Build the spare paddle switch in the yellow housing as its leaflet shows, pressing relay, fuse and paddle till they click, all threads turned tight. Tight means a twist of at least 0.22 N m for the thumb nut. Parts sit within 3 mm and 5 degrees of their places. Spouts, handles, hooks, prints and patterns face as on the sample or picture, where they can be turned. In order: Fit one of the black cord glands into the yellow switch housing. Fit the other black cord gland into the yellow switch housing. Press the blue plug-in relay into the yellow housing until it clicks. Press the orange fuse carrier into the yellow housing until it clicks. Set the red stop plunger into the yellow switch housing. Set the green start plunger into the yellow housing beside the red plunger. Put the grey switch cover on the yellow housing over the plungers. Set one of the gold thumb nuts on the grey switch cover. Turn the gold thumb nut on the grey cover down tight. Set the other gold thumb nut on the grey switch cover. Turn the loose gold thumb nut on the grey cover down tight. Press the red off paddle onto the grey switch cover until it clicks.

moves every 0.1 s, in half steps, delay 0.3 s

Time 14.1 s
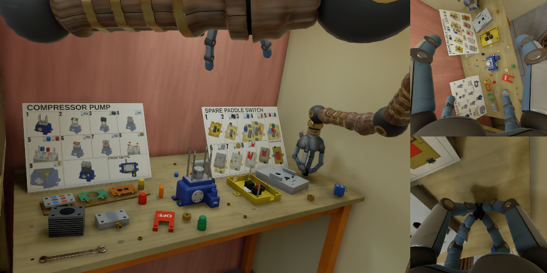C517 R639635612500600500583500444025t500478677i524501677m501523677r478498677e665546512 L518497480523578558582516445196t500610679i610500679m500390679r390500679e438492376

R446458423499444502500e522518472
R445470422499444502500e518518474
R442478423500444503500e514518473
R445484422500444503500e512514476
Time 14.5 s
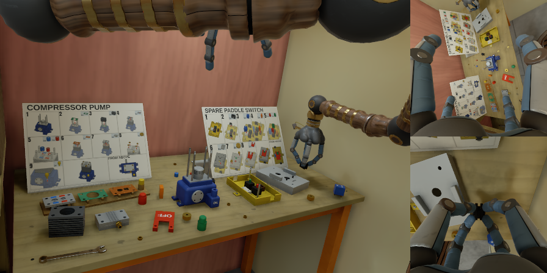C517 R629621597499600502598501481025t500478677i524501677m501523677r478499677e676552502 L518497480523578558582516445196t500610679i610500679m500390679r390500679e438492376

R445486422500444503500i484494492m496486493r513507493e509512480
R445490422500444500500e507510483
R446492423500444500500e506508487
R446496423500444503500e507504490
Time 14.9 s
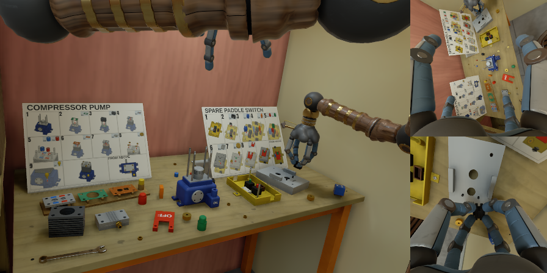C517 R616618581497600503597503523025t500478677i524501677m501523677r478499677e680556495 L518497480523578558582516445196t500610679i610500679m500390679r390500679e438492376

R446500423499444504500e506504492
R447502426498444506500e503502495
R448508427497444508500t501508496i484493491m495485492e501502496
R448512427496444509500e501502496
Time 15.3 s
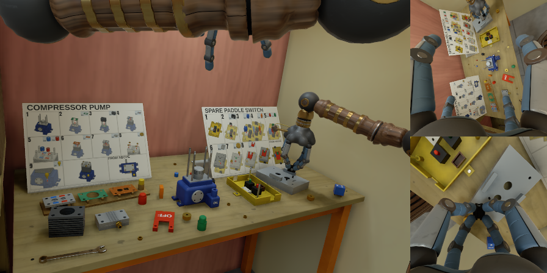C517 R604617565495600502579503561025t500478677i524501677m501523677r478499677e683558491 L518497480523578558582516445196t500610679i610500679m500390679r390500679e438492376

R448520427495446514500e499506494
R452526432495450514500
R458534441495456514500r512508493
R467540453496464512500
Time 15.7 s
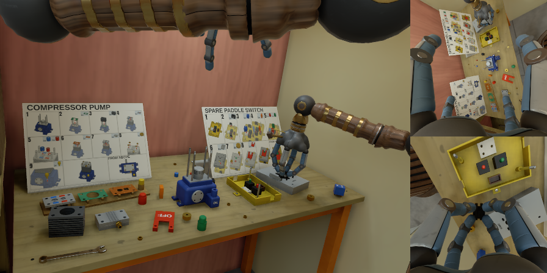C517 R593620549488599497547508588025t500478677i524501677m501523677r478499677e684559488 L518497480523578558582516445196t500610679i610500679m500390679r390500679e438492376

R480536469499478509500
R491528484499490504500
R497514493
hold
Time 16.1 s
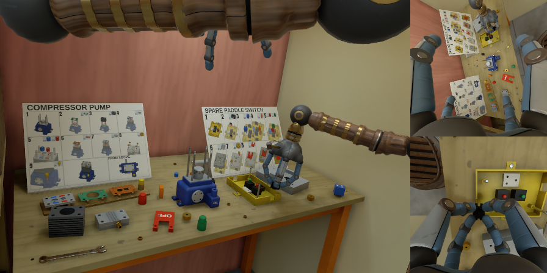C517 R586627540482598491523513597025t500478677i524501677m501523677r478499677e684561486 L518497480523578558582516445196t500610679i610500679m500390679r390500679e438492376

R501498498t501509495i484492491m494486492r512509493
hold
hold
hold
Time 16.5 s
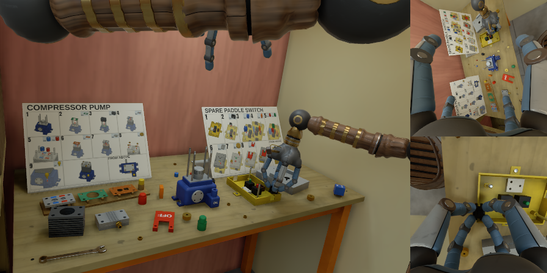C517 R585630539481598491520513597025t500478677i524501677m501523677r478499677e683562485 L518497480523578558582516445196t500610679i610500679m500390679r390500679e438492376

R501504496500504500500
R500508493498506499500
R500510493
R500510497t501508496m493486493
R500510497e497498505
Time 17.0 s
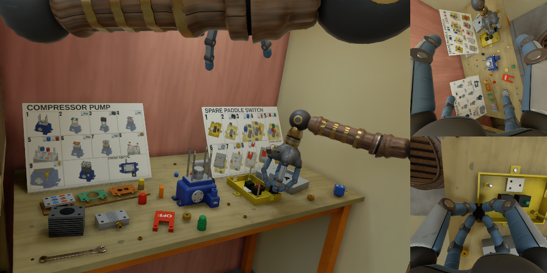C517 R585631539481598491522514597025t500478677i524500677m501523677r478499677e683563484 L518497480523578558582516445196t500610679i610500679m500390679r390500679e438492376

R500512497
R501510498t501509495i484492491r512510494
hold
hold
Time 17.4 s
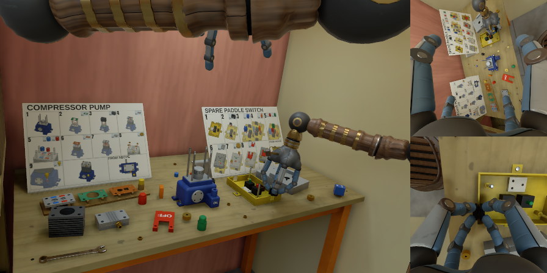C517 R585633538481598490523514596025t500478677i524500677m501523676r478499676e683563484 L518497480523578558582516445196t500610679i610500679m500390679r390500679e438492376

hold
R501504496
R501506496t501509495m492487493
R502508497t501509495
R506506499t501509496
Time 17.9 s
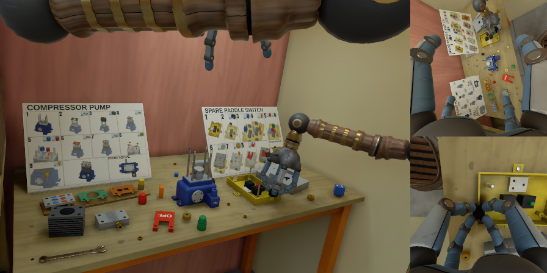C517 R585634539481598490523514596025t500478677i524500677m501523677r478499676e683563484 L518497480523578558582516445196t500610679i610500679m500390679r390500679e438492376

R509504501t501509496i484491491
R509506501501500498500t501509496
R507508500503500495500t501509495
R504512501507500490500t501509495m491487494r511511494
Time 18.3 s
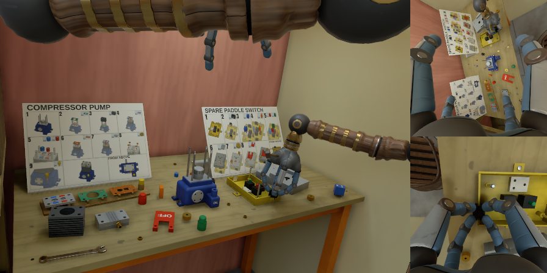C517 R585634539481598490523514596025t500478677i524500677m501523677r478499677e683563484 L518497480523578558582516445196t500610679i610500679m500390679r390500679e438492376

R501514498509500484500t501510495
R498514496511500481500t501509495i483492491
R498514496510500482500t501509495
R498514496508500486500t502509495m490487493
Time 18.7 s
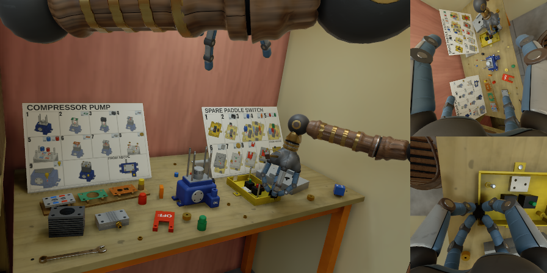C517 R585635538485599493523510597025t500477677i524499677m502522676r478499676e682563485 L518497480523578558582516445196t500610679i610500679m500390679r390500679e438492376

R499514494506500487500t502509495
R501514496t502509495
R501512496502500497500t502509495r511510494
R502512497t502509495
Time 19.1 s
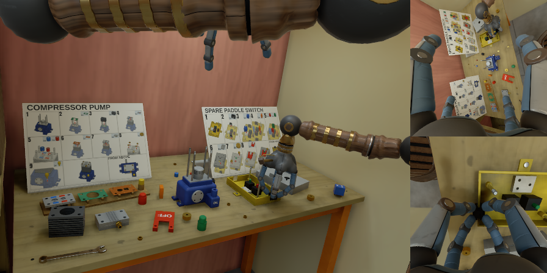C517 R584637538495600499524502597025t500478677i524499677m502523677r478499676e679563488 L518497480523578558582516445196t500610679i610500679m500390679r390500679e438492376

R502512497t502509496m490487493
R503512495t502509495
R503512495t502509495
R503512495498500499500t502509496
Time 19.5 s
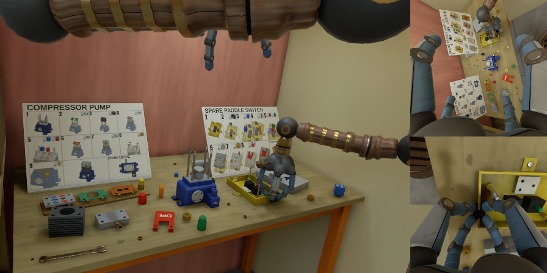C517 R584639538499600501524499597025t500478677i524499677m501523677r478499677e677563488 L518497480523578558582516445196t500610679i610500679m500390679r390500679e438492376

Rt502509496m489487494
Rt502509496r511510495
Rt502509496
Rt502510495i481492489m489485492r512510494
